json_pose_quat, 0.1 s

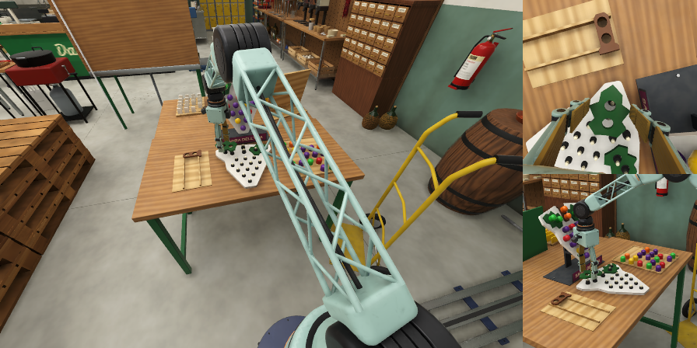R 1028 182 914, 0 -1 -100, 93 -37 0, 98. Camera 60 191 1591, 69 -17 -70, -23 -97 0
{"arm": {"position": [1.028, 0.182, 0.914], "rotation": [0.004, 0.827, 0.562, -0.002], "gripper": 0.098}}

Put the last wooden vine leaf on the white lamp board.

{"arm": {"position": [1.033, 0.177, 0.908], "rotation": [0.001, 0.853, 0.521, 0.001], "gripper": 0.088}}
